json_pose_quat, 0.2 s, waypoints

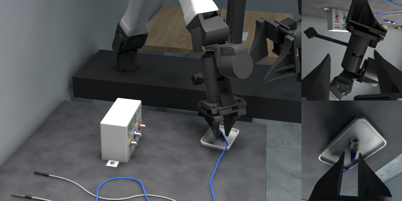R 316 6 22, 18 27 -95, -45 88 16, 24. L 249 73 158, 56 -75 -35, 77 63 -10, 75. Camera 1275 49 564, -88 -20 -44, -23 97 1
{"right": {"position": [0.316, 0.006, 0.022], "rotation": [0.121, -0.221, 0.961, 0.112], "gripper": 0.024}, "left": {"position": [0.249, 0.073, 0.158], "rotation": [0.496, 0.326, 0.753, -0.283], "gripper": 0.075}}

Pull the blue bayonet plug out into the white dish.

{"right": {"position": [0.312, 0.001, 0.035], "rotation": [0.118, -0.223, 0.961, 0.110]}, "left": {"position": [0.248, 0.073, 0.158]}}
